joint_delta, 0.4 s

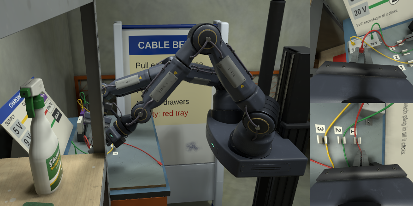R joints -33 83 -63 50 -103 -60 61, 695 26 30, 26 42 -87, 93 11 34, 2. L joints -28 46 -39 101 -11 -12 174, 650 216 108, 78 5 -63, -19 -93 -31, 14. Torso joints 526. Base. Camera 476 1046 630, -5 -92 -38, -100 5 0

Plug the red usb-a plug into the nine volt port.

R494506500493500504512498 L565519619550707285471486 B500500500
